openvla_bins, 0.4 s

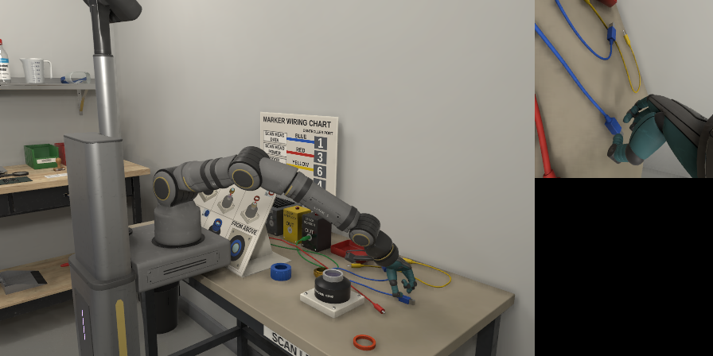R 349 298 1065, 22 97 -11, 79 -11 61, 13, tips 14 21 91, 15 57 91, 5 36 62. Base. Camera 531, 0 -98 -21

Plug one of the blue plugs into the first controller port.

127 136 132 128 128 128 42 128 128 128 128 128 128 128 128 128 128 128 128
